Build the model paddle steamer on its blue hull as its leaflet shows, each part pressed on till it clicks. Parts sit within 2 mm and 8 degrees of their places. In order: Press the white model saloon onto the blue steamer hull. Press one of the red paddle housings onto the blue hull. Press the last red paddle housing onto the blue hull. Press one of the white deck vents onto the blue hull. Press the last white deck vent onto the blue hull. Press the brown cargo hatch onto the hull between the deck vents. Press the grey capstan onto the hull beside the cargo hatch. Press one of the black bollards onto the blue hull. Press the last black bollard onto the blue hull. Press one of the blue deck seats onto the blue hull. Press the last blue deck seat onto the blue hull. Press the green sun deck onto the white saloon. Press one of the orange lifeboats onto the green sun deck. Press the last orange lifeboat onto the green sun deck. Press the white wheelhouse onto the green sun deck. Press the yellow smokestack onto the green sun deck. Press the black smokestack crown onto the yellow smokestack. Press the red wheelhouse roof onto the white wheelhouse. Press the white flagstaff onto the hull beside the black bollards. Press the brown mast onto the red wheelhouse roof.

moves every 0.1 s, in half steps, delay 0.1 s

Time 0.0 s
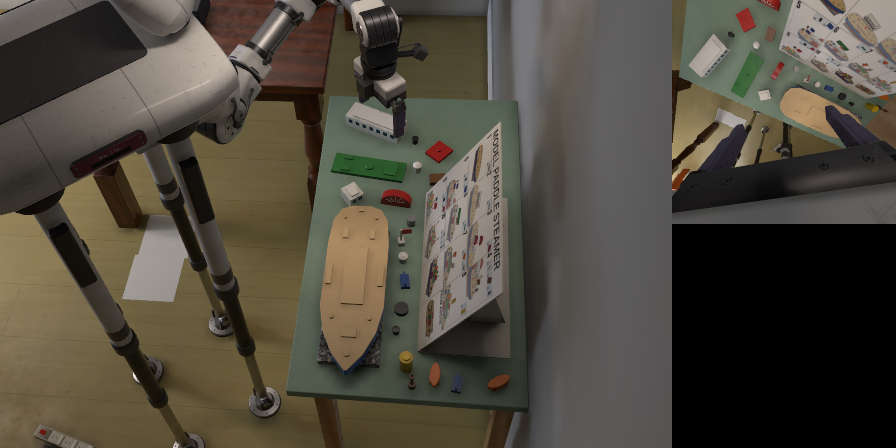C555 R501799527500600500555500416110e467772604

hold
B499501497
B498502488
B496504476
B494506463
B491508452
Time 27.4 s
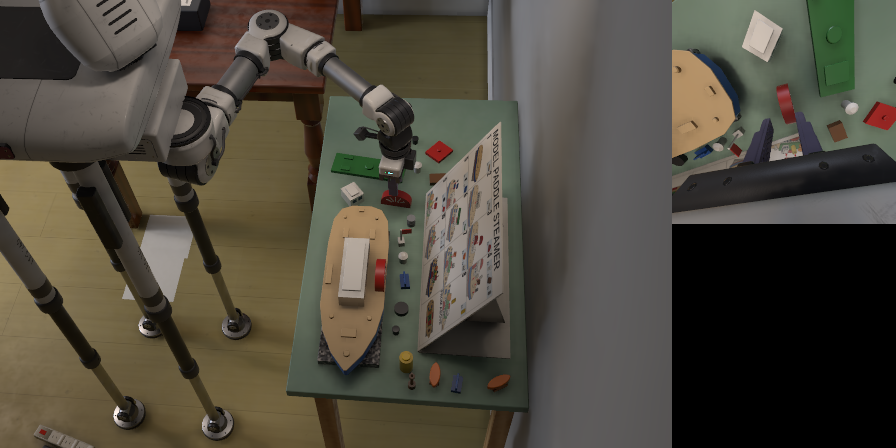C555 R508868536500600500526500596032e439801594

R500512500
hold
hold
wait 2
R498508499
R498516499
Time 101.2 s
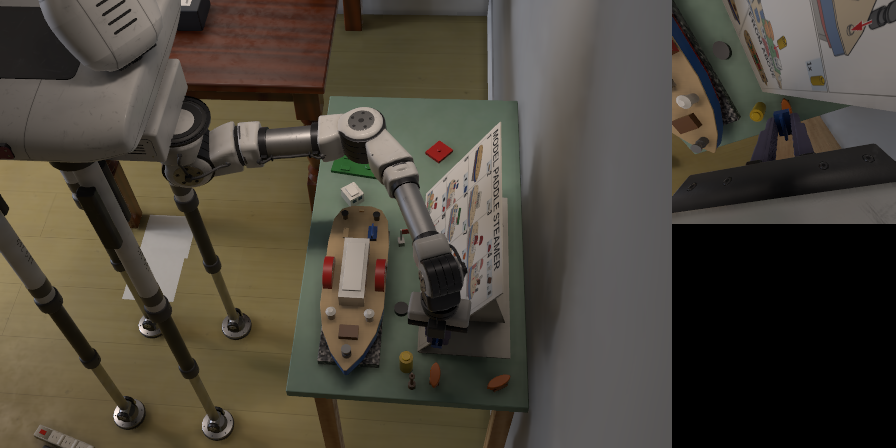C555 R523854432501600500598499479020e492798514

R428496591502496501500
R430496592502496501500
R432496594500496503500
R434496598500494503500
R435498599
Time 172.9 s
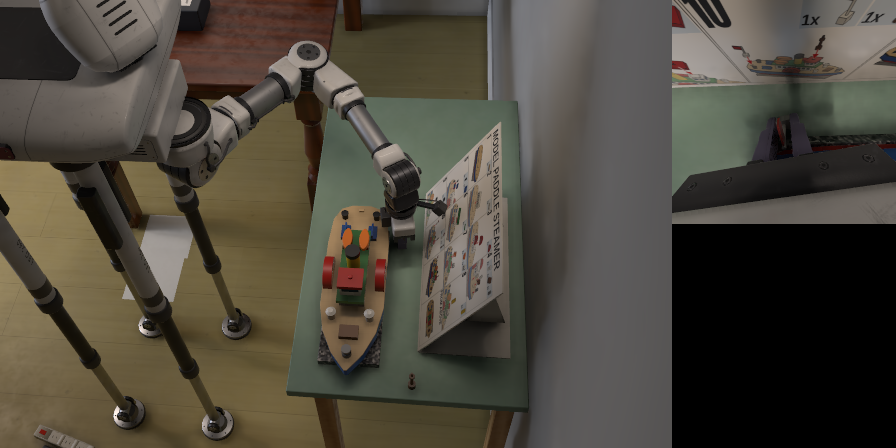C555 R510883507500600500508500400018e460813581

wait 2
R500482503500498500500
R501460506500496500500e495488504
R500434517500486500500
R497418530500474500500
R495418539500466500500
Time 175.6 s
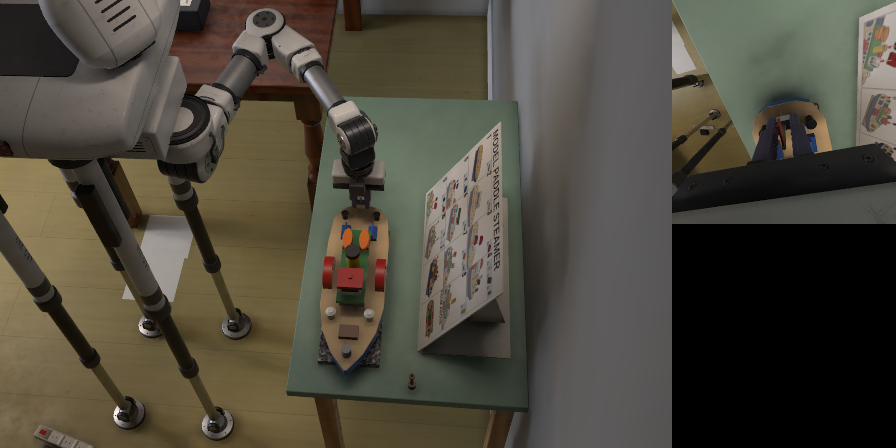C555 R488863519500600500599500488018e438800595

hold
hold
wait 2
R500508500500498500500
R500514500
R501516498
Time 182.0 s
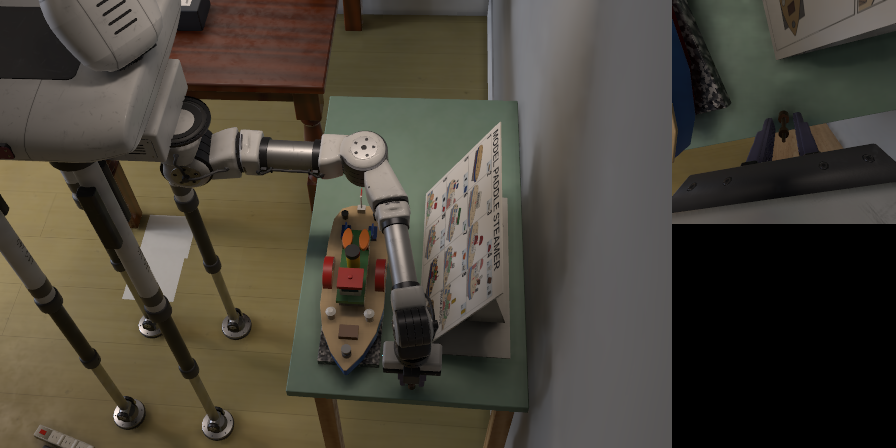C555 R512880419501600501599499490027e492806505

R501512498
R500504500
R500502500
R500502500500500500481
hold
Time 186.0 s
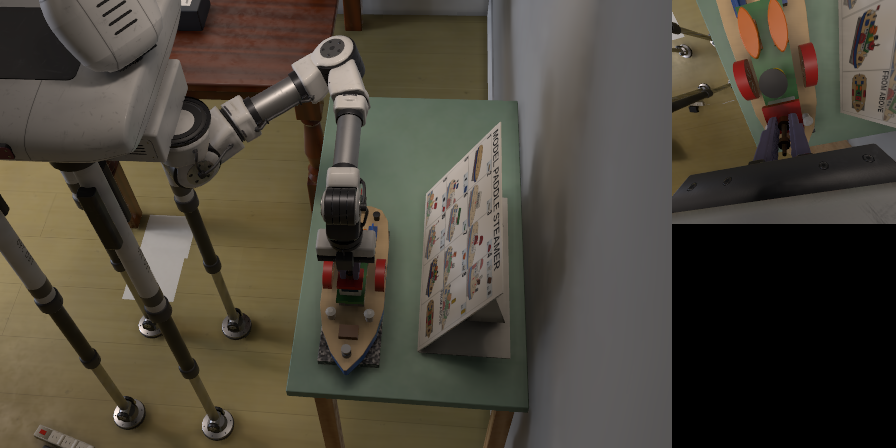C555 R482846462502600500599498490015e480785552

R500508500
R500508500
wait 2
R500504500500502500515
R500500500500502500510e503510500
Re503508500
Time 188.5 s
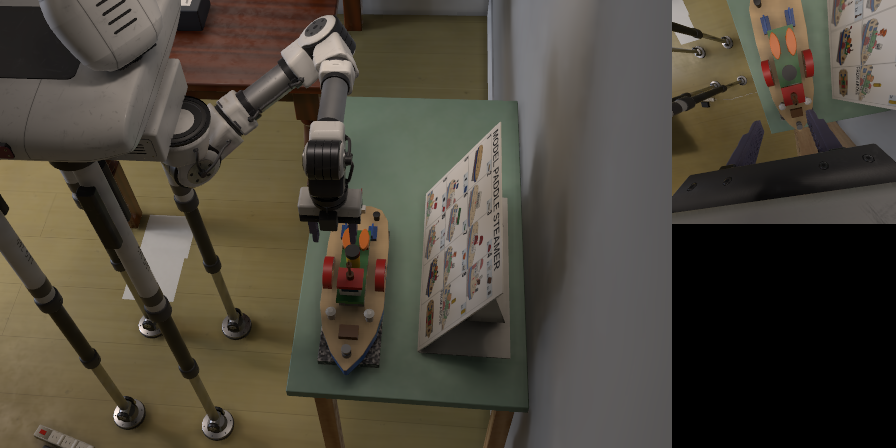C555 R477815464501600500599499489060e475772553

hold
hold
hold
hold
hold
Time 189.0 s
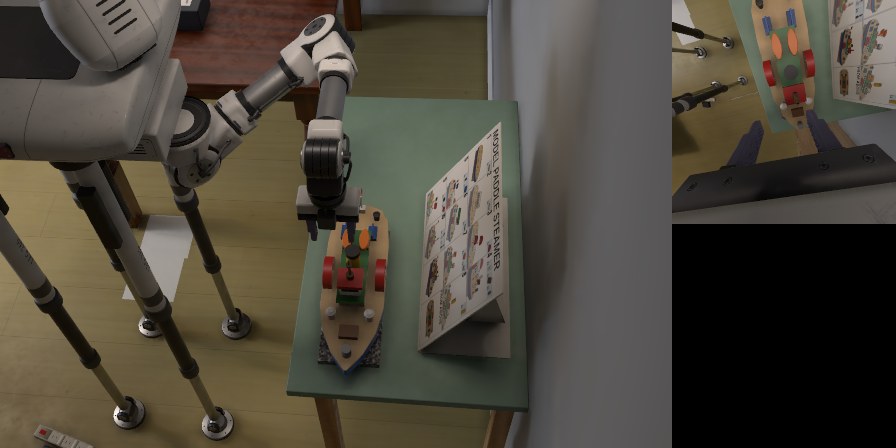C555 R476814464501600500599499489060e475772553

hold
hold
hold
hold
hold
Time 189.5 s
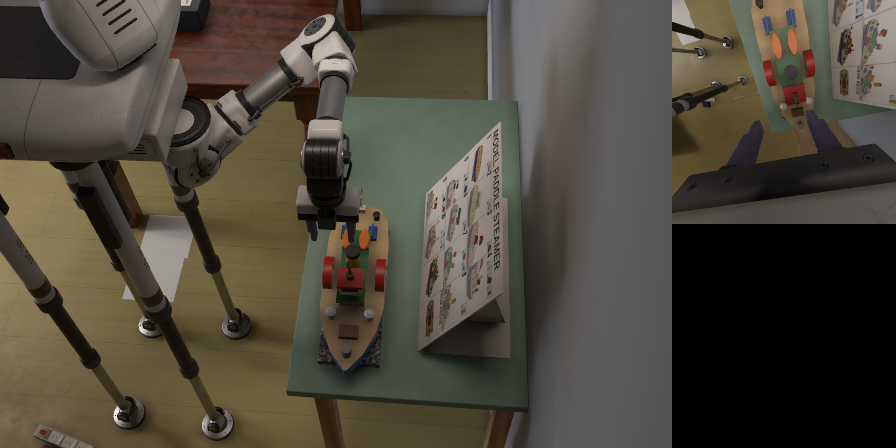C555 R476814464501600500599499489060e475772553

done
